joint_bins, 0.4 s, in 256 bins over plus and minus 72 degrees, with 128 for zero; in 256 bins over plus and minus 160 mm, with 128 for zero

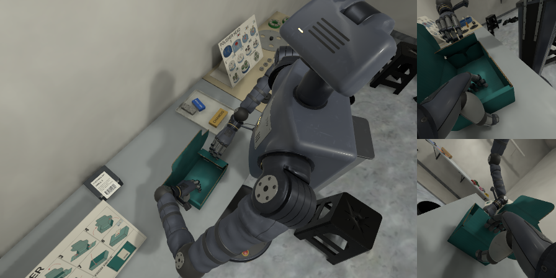R joints -15 57 -53 108 -20 16 30, 227 -124 98, 23 43 -87, 25 84 48, 57, tips 15 11 124, 21 84 125, 4 83 125, -13 84 122, -28 86 109. L joints 32 30 -78 76 90 -62 -77, 301 95 19, -25 9 -96, 36 93 -1, 77, tips 15 -3 124, 21 -89 125, 3 -102 124, -12 -91 120, -28 -90 109. Torso joints 910. Base. Camera 219 408 1077, 7 -52 -85, -97 -23 6

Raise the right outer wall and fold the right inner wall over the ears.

157 122 95 128 124 100 140 153 128 128 128 128 128 128 128 128 128 128 128 128 128 128 128 128 128 128 128 128 128 128 197 128 128 128 128 128 128 128 128 128 128 128 128 128 128 128 128 128 128 128
